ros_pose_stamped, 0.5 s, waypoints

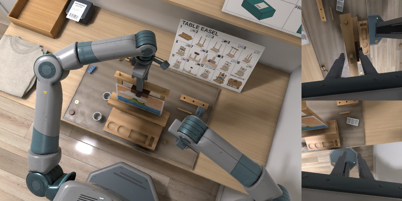R 424 -181 366, 0 0 -100, -20 -98 0, 34. L 582 71 340, -21 -2 -98, -97 -7 21, 48. Camera 235 -135 1455, 25 12 -96, 43 -90 0
right_pose: {position: {x: 0.4239, y: -0.1808, z: 0.3659}, orientation: {x: -0.995, y: 0.099, z: 0.001, w: 0.001}}
right_gripper: {position: 0.0342}
left_pose: {position: {x: 0.5821, y: 0.0712, z: 0.3402}, orientation: {x: 0.727, y: -0.678, z: -0.072, w: 0.079}}
left_gripper: {position: 0.0480}

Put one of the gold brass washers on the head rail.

right_pose: {position: {x: 0.4239, y: -0.1812, z: 0.3659}, orientation: {x: -0.995, y: 0.100, z: -0.002, w: 0.001}}
left_pose: {position: {x: 0.6127, y: 0.0944, z: 0.4018}, orientation: {x: 0.730, y: -0.675, z: -0.074, w: 0.077}}
